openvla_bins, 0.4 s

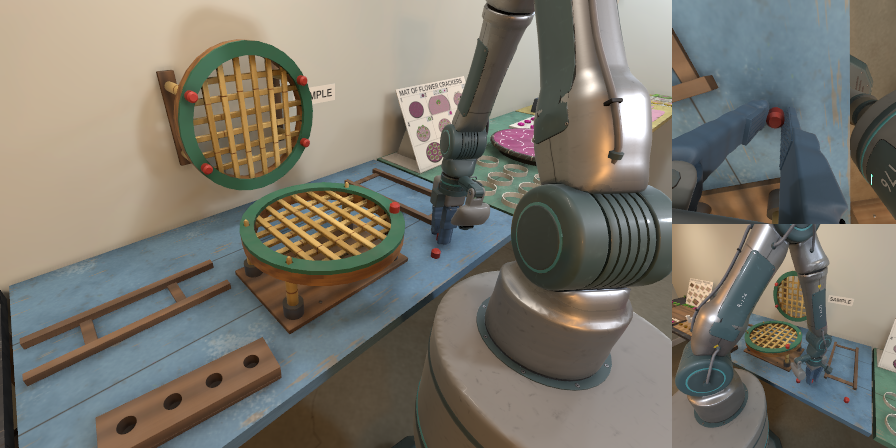R 269 35 863, 0 85 53, 17 52 -83, 20. Base. Camera 516, 0 -84 -54

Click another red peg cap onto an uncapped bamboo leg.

105 76 101 128 128 128 33 128 128 128
